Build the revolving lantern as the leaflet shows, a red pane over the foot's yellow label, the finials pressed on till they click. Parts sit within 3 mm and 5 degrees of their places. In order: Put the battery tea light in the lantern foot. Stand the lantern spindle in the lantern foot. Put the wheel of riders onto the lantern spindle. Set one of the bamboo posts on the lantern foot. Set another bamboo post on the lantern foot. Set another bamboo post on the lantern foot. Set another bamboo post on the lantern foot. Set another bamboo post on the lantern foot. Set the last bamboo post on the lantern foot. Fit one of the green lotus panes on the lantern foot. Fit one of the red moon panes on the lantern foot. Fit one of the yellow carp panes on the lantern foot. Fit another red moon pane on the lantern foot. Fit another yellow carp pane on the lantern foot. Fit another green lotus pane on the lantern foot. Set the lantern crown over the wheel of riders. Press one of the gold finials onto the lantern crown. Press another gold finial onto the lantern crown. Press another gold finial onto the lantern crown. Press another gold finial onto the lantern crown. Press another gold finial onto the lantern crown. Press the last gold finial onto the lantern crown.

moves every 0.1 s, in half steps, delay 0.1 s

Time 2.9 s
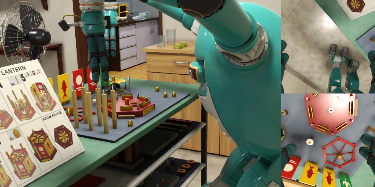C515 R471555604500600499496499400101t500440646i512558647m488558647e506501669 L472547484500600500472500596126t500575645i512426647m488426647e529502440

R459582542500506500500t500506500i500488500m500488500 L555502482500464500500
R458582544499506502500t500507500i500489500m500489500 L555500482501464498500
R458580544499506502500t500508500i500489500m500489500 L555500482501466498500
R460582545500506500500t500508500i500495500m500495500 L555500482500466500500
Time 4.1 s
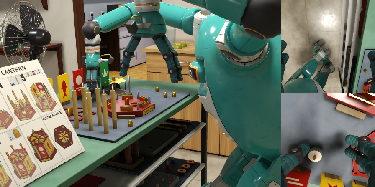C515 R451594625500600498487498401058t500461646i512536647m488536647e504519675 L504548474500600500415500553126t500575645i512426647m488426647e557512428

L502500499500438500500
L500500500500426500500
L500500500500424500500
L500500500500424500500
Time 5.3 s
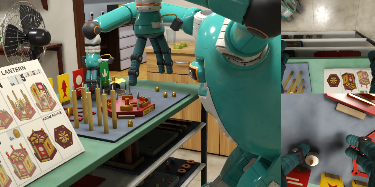C515 R451594625500600499487498401058t500462646i512536647m488536647e504519676 L504548474500600500452500412126t500575645i512426647m488426647e558512428

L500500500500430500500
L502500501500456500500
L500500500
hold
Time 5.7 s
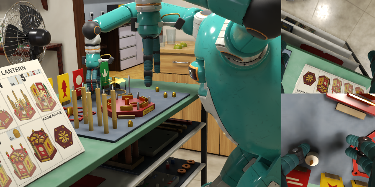C515 R451594625500600499487498401058t500462646i512536647m488536647e504519676 L504548474500600500491500400126t500575645i512426647m488426647e558513428

hold
R491498510
R479496521
R466496532
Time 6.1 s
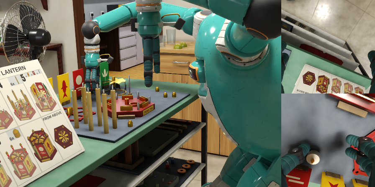C515 R450594626500600499487499401058t500462646i512536647m488536647e504519676 L504548474500600500491500400126t500575645i512426647m488426647e558513428

R458496538
R458500538
R466504532
R476504524500500500500
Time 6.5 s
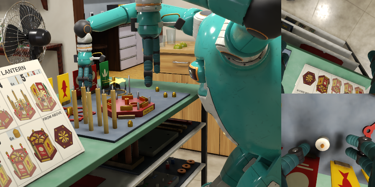C515 R441594634500600498487498401058t500462646i512536647m488536647e503521675 L504548474500600500491500400126t500575645i512426647m488426647e558513428

R485504516
R491502508
hold
R500500500
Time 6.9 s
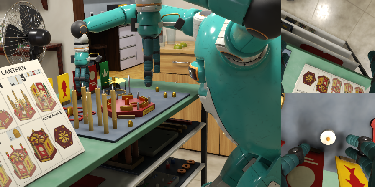C515 R439594637500600498487498401058t500462646i512536647m488536647e502522674 L504548474500600500491500400126t500575645i512426647m488426647e558513428

hold
R500502500t500504500i500496500m500496500
R500508500t500505500i500495500m500495500
R500516500500502500500t500505500i500495500m500495500
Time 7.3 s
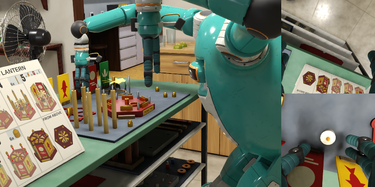C515 R439594637500600499487499401055t500463646i512535647m488535647e502522674 L504548474500600500491500400126t500575645i512426647m488426647e558513428

R500528500t500505500i500495500m500495500e495506496
R499540502t500505500i500495500m500495500e495510496
R500538500t500505500i500494500m500494500
R500530500t500505500i500494500m500494500
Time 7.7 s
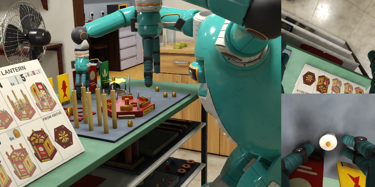C515 R439601637500600499487499401043t500469646i512529647m488529647e501524674 L504548474500600500491500400126t500575645i512426647m488426647e558513428

R500518500t500506500i500494500m500494500
Rt500506500i500494500m500494500
Rt500506500i500494500m500494500
Rt500506500i500494500m500494500
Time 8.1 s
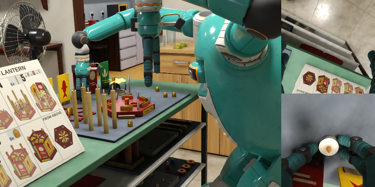C515 R439605637500600499487499401030t500476646i512522647m488522647e501526673 L504548474500600500491500400126t500575645i512426647m488426647e558513428

Rt500506500i500494500m500494500
Rt500502499i500498499m500498499
Rt500505498i500496498m500496498
Rt500509496i500494497m500494497
R500498500t500510497i500493498m500493498
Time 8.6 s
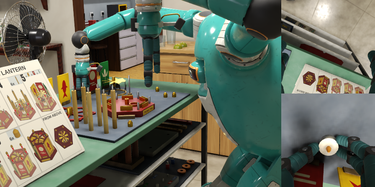C515 R439604637500600499487499401026t500477646i512520647m488520647e501526673 L504548474500600500491500400126t500575645i512426647m488426647e558513428

R500492500t500510497i500493498
R501482498
R510466495t500509497
R522452488500502500500
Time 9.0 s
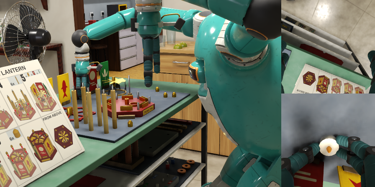C515 R439603637500600499487499401024t500479645i512520647m488519647e501525674 L504548474500600500491500400126t500575645i512426647m488426647e558513428

R542444477500504500500
R559442463500504500500
R567450455500506500500e523464513
R573462448501506498500
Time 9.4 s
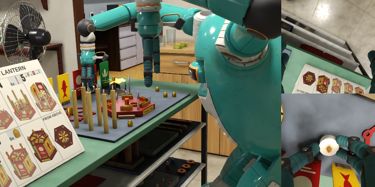C515 R447591632499600498485498401024t500479645i512520647m488519647e506519677 L504548474500600500491500400126t500575645i512426647m488426647e558513428

R574470444501504498500
R577476443501504498500
R575480442500506500500
R575484440500506500500
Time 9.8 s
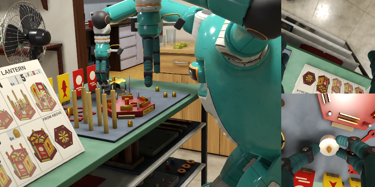C515 R464584620499600499481499402024t500479645i512520647m488519647e509514678 L504548474500600500491500400126t500575645i512426647m488426647e558513428

R576494438e490482483
R574508436499504498500
R566524438499506498500
R556538443500506500500
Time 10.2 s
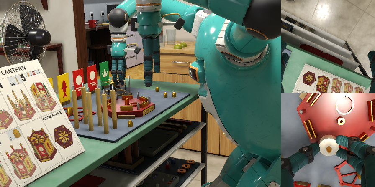C515 R480583606499600499477499403024t500479645i512520647m488519647e507510675 L504548474500600500491500400126t500575645i512426647m488426647e558513428

R540544453500504500500
R526544466
R514536481498502499500
R507524491
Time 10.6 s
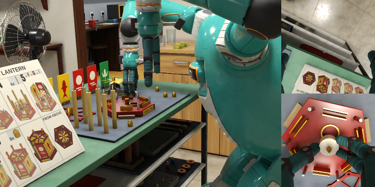C515 R490591596499600499474499403024t500479645i512520647m488519647e500513667 L504548474500600500491500400126t500575645i512426647m488426647e558513428

R503510497
hold
hold
hold
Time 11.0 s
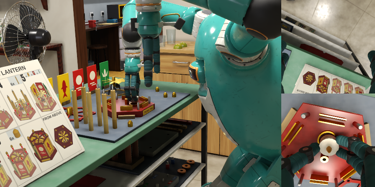C515 R491595594499600498473498404024t500479645i512520647m488519647e498515666 L504548474500600500491500400126t500575645i512426647m488426647e558513428

R499504502
R499508504
R499510502
R500512500
R500514500
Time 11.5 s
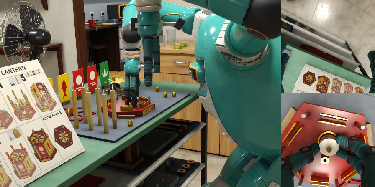C515 R491596595499600498473498404024t500479645i512520647m488519647e498516667 L504548474500600500491500400126t500575645i512426647m488426647e558513428

R500512500
R500508500
hold
hold
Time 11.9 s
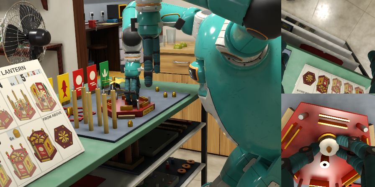C515 R491598595499600498473498404024t500479645i512520647m488519647e498517666 L504548474500600500491500400126t500575645i512426647m488426647e558513428

hold
R500498500t500504499i500496499m500496499
R500496500t500499500i500499500m500499500
R500488500t500498500i500502500m500502500e504486501
R502478501t500498500i500503500m500503500
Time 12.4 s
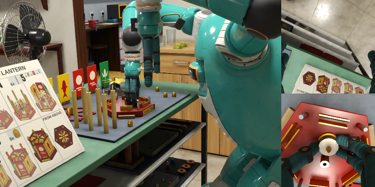C515 R491598595499600498473498404026t500477646i512520647m488520647e498517667 L504548474500600500491500400126t500575645i512426647m488426647e558513428

R502468501t500497500i500504500m500505500
R499460502t500493500i500508500m500509500
R497454512
R496450528499500498500
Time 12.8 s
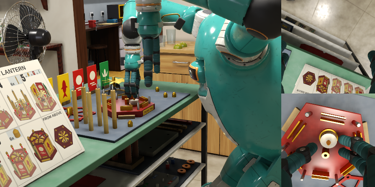C515 R491590595499600498473498404037t500472646i512526647m488526647e500513667 L504548474500600500491500400126t500575645i512426647m488426647e558513428

R496444551497500497500
R494442571496500499500
R495450584496500499500
R496458588496500499500e586494564
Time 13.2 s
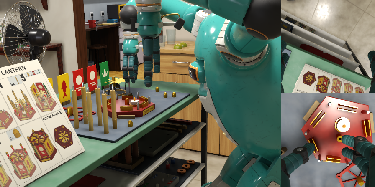C515 R490578608500600496474496404043t500469646i512529647m488530647e511509678 L504548474500600500491500400126t500575645i512426647m488426647e558513428

R495470592497500497500e585498558
R492482595497500497500
R487500596496500499500
R482516593
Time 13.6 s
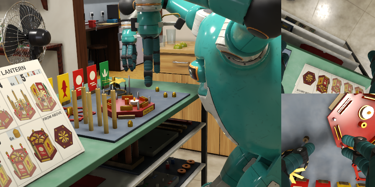C515 R488572628501600492473493404044t500469646i512529647m488530647e529510691 L504548474500600500491500400126t500575645i512426647m488426647e558512428

R479528575498500499500
R480536555
R486530534498500499500
R492520521
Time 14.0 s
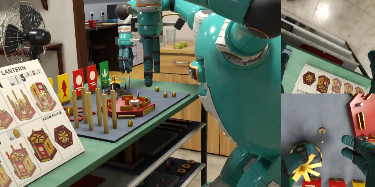C515 R484579643502599490473491404044t500469646i512529647m488530647e539513696 L504548474500600500491500400126t500575645i512426647m488426647e558512428

R495510509
R498504501
hold
hold
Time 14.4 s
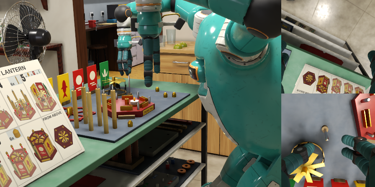C515 R483581645502599490473491404044t500469646i512529647m488530647e540513697 L504548474500600500491500400126t500575645i512426647m488426647e558512428

R502504501t500505500i500495500m500495500
R502512501t500513500i500487500m500487500
R502528501
R501540498t500513500i500487500m500487500
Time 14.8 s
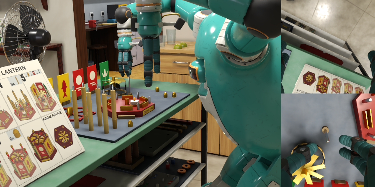C515 R483583645502599490473491404029t500477646i512523647m488523647e540514697 L504548474500600500491500400126t500575645i512426647m488426647e558512428

R500546500t500504499i500497499m500497499
R500548500t500507497i500494498m500494498
R500538500t500502499i500498499m500498499
R500522500500500500500t500505499i500496499m500496499
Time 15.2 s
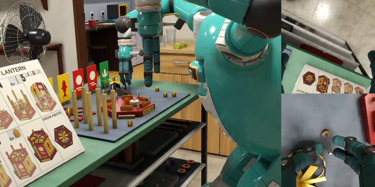C515 R483593645502599490473491404012t500486644i512514646m488515646e538515697 L504548474500600500491500400126t500575645i512426647m488426647e558512428

R500510500t500506499i500495499m500495499
Rt500507498i500495499m500495499
Rt500498501i500502501m500502501
Rt500495502i500502501m500502501
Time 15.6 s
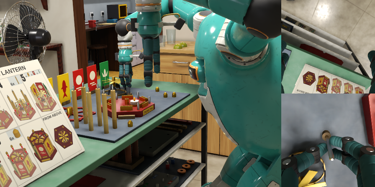C515 R483595645502599490473491404001t500492643i512510645m488510645e537516697 L504548474500600500491500400126t500575645i512426647m488426647e558512428

Ri500503501m500499501
Rm500497501
Rm500496501
Rm500496500
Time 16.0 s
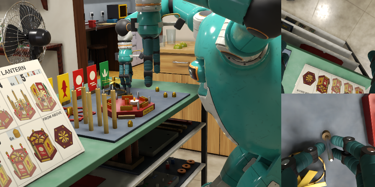C515 R483595645502599490473491404008t500487645i512513646m488510647e537516697 L504548474500600500491500400126t500575645i512426647m488426647e558512428

Rm500495500
Rt500503499i500499500m500498499
Rt500503500i500498500m500497500
Rt500504500i500496500
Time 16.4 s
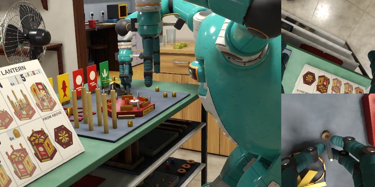C515 R483595645502599490473491404005t500488645i512513646m488506646e537516697 L504548474500600500491500400126t500575645i512426647m488426647e558512428

Rt500503500
Rt500504500i500496500
Rt500504500i500496500
Rt500502500i500498500
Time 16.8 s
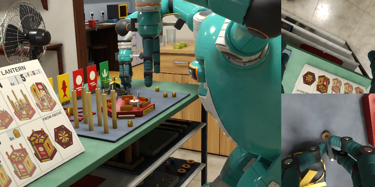C515 R483595645502599490473491404000t500492645i512509646m488504647e537516697 L504548474500600500491500400126t500575645i512426647m488426647e558512428

Rt500501499i500498499m500497499
Rt500504498i500496498m500495498
Rm500496498
Rt500505498m500496498
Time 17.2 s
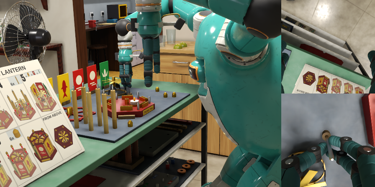C515 R483595645502599490473491404000t500492645i512509646m488502646e537516697 L504548474500600500491500400126t500575645i512426647m488426647e558512428

Rm500497499
hold
R500494500i500496498
R500484500
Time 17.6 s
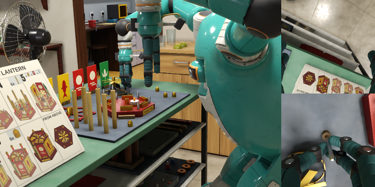C515 R483595645502599490473491404000t500493645i512509646m488502646e537516697 L504548474500600500491500400126t500575645i512426647m488426647e558512428

R500470500
R501458498
R499456487
R499458473
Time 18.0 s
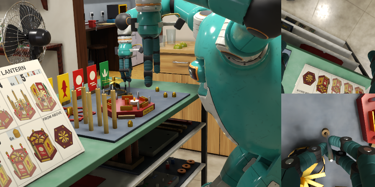C515 R483587645502599490473491404000t500493645i512508646m488502646e539515697 L504548474500600500491500400126t500575645i512426647m488426647e558512428

R500460448
R498462427e453482476
R496470413
R495480407 L500500500
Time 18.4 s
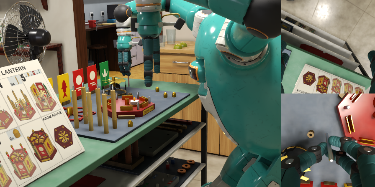C515 R483579632502599490473491404000t500493645i512508646m488502646e533513694 L504548474500600500491500400126t500575645i512426647m488426647e558512428

R498492404
R502498407500500500500
R501504415e438490449
R499512425e444492449
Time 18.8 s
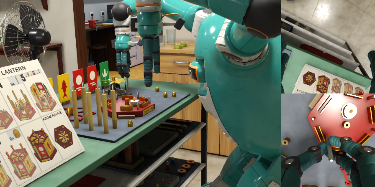C515 R483577611502600490473491404000t500493645i512508646m488502646e517510684 L504548474500600500491500400126t500575645i512426647m488426647e558512428

R499514446
R498512464
R499510481
R499506489
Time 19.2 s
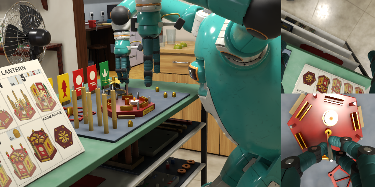C515 R483580600502599490473491404000t500493645i512508646m488502646e507510675 L504548474500600500491500400126t500575645i512426647m488426647e558513428

hold
hold
hold
R497504503
R495508505
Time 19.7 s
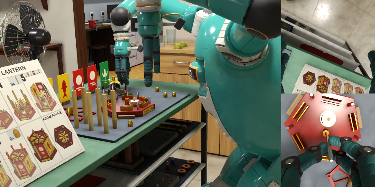C515 R482581599502599490473491404000t500493645i512508646m488502646e506510674 L504548474500600500491500400126t500575645i512426647m488426647e558513428

R497512503
R500512500
R501512498
R500510500
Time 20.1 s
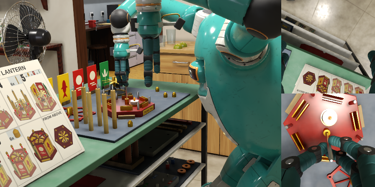C515 R482583600502599490473491404000t500493645i512508646m488502646e506511675 L504548474500600500491500400126t500575645i512426647m488426647e558513428

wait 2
R500500500
hold
R500502500
R501512498
